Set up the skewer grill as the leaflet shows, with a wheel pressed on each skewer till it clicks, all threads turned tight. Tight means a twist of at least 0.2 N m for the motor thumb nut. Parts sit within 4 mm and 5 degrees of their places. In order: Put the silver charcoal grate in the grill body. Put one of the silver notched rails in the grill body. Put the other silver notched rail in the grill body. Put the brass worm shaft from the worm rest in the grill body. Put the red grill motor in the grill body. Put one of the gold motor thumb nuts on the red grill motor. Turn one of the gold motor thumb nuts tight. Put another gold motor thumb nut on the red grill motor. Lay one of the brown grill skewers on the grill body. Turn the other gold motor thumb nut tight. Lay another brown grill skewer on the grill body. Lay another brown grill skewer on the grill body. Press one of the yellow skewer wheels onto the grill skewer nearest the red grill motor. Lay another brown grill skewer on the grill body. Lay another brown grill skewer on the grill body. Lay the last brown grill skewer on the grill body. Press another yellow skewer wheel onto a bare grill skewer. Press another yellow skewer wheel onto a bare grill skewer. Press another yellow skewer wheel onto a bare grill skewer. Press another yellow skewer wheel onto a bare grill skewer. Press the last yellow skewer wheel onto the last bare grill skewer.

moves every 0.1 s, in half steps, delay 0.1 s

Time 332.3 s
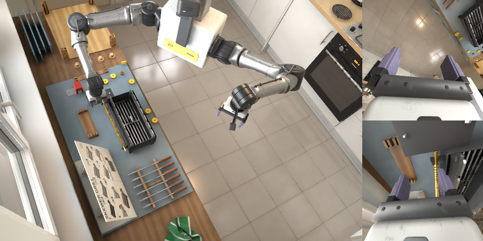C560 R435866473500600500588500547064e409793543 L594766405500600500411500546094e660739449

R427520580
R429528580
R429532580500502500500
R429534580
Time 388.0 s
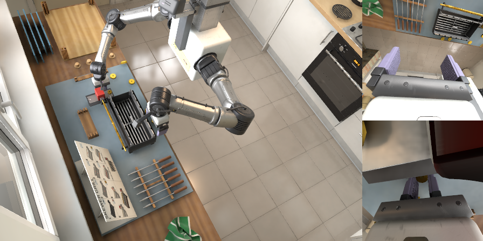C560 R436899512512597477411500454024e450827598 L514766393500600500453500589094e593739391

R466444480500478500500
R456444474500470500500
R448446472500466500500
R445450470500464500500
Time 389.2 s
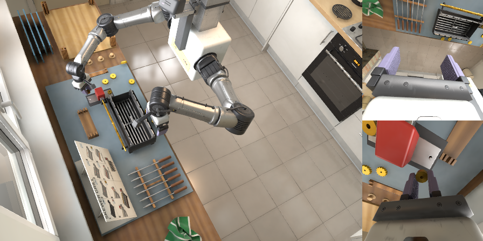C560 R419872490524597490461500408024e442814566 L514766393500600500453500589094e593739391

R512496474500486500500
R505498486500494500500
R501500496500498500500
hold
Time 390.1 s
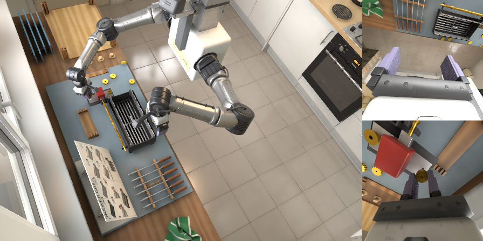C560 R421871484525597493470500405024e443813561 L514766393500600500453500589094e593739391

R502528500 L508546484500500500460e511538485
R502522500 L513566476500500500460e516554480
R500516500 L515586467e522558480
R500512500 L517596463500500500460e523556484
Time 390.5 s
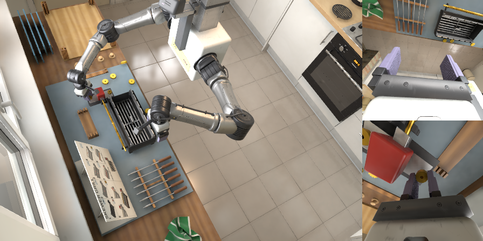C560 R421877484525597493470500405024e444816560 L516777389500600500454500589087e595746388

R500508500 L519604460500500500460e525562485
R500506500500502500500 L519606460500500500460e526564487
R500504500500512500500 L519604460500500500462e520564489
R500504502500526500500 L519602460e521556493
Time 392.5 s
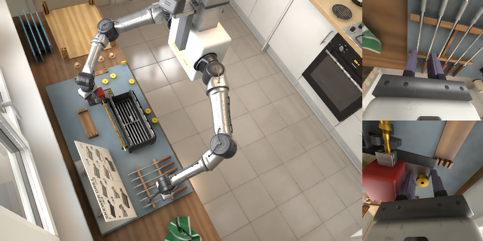C560 R423879484501600499439500421038e443815562 L535884348500600500454500589026e592788381

L505540488
L500522494
hold
hold
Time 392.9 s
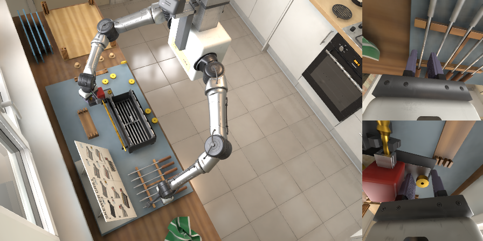C560 R423879484499600499439499421038e443815561 L535891346500600500454500589026e587793382

hold
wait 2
R500500500502472500493 L500506500e489498499
R500500500502438500500 L500514500
R500500500500408500500 L498522499
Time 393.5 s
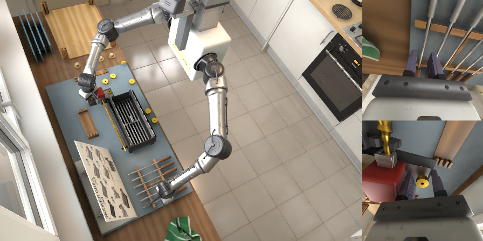C560 R423879484500600500444500417038e443815561 L536892346500600500453500589026e587793382

R500500500500394500500 L498530500
R502500501500386500500 L498532500
R500500500500384500500 L500528500500500500474
R500500500500382500500 L500520500
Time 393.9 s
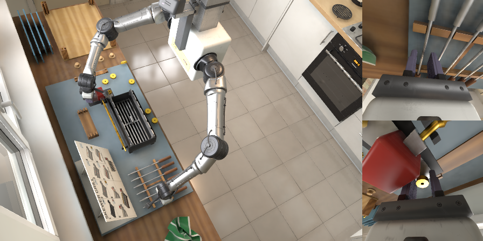C560 R423879484500600500522500402031e442812560 L535898346500600500454500589026e583797382

R500500500500382500500 L500512500
R500500500500382500500
R500500500500384500500
R500498500500384500500
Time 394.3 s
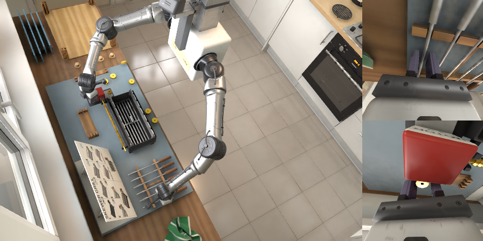C560 R423879484500600500582500442031e442810560 L535900346500600500453500589015e582798382

R500498500500384500500
R500500500500384500500
R500502500500384500500
R500500500500384500500
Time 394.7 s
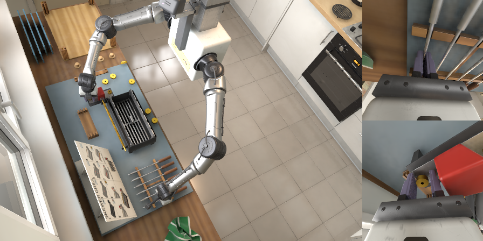C560 R423879484500600500595500531031e441808560 L535900346500600500454500589005e582798382

R500500498500382500500
R500500498500382500500
R500500500500384500500
R500500502500384500500
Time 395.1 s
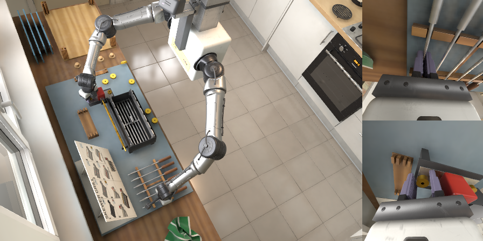C560 R423879484500600500541500591031e441806559 L535900346500600500453500589005e582798382

R500500502500384500500
R500500500500382500500
R500498498500384500500
R500500498500384500500
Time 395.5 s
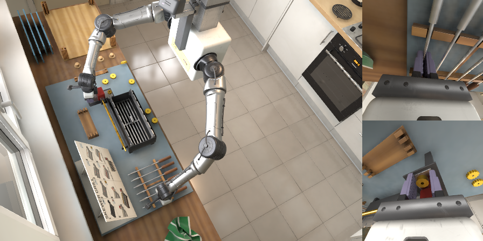C560 R423879484500600500470500596031e441805559 L535900346500600500453500589005e582798382

R500500500500388502487
R500500500500412502500
R500500500500444500500
R500500500500488500500
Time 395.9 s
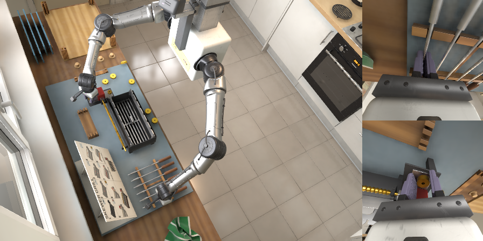C560 R423879484500600500413500549031e440804558 L535900346500600500453500589005e582798382

R500500500500528500500
R502500500500570500500e500496498
R502500500500600500500
R502500500500614498500
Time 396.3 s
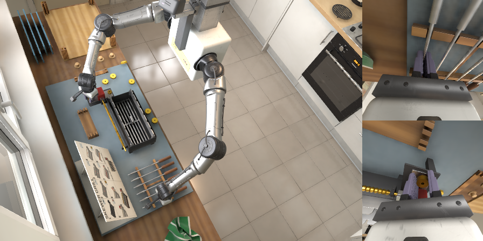C560 R423879484500600500421500561025e440804558 L535900346500600500453500589005e582798382

R502500500500618498490
R502500500500618500500
R502500500500618500500
R502500500500618498500
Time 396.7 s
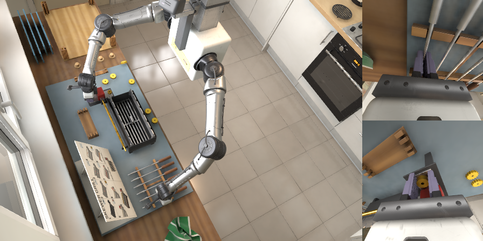C560 R423879484500600500490500600025e441805558 L535900346500600500454500589005e582798382

R502500500500618498500
R502500500500618500500
R501500498500616500500
R501500498500618500500
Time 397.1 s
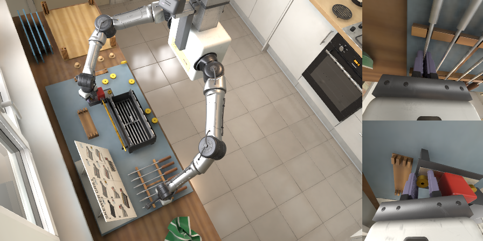C560 R423879484500600500568500574024e441806559 L535900346500600500454500589005e582798382

R501500498500618500500
R501500498500618500500
R501500498498616500500
R501500498498618500500
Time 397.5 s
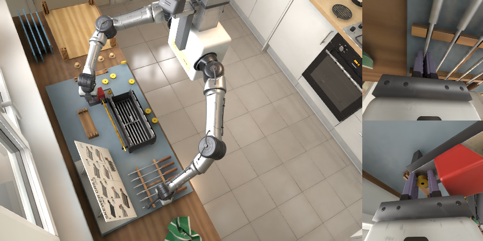C560 R423879484500600500600500499024e441808559 L535900346500600500454500589005e582798382

R501500498500618500500e500502502
R501500498500618500500
R500500498500616500500
R500500498500618500500
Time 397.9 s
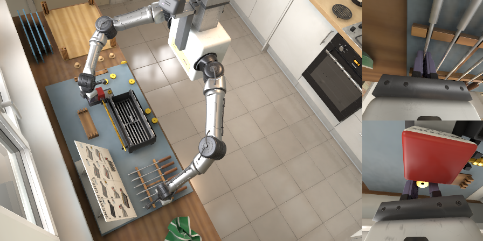C560 R423879484500600500567500425024e442810560 L535900346500600500454500589005e582798382

R500500498500618500500
R500500498500618500500
R500500498500616500500
R500500500500618500500
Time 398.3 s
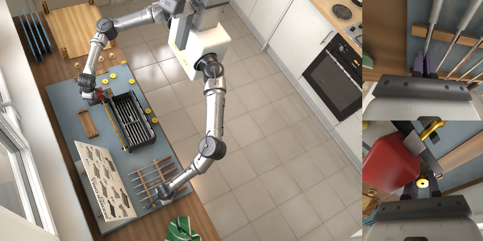C560 R423879484500600500479500402024e443813560 L535900346500600500454500589005e582798382

R500500500500618500500
R500500500500618500500
R500500500500616500510
R500498500500602500507
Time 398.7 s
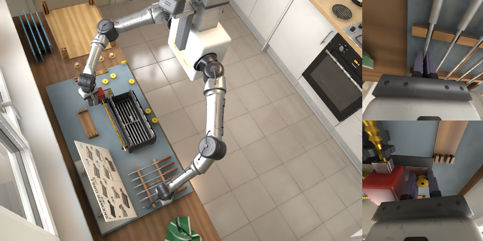C560 R423879484500600500419500441024e443815561 L535900346500600500453500589005e582798382

R500498500500580500500
R500498500500548500500
hold
hold
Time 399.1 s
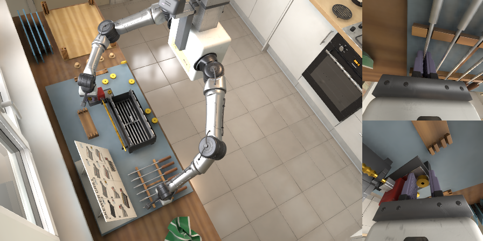C560 R423879484500600500400500495033e444817561 L535900346500600500454500589005e582798382

hold
hold
hold
R500500500500470500500
R500500500500438500500
